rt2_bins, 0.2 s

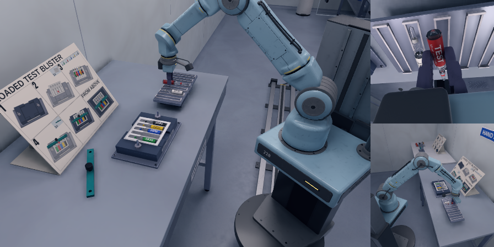R 275 -527 93, 0 0 -100, -75 -66 0, 17. Base. Camera 860 365 680, -48 -64 -61, -80 60 0

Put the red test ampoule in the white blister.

0 144 143 138 128 128 185 213 128 128 128
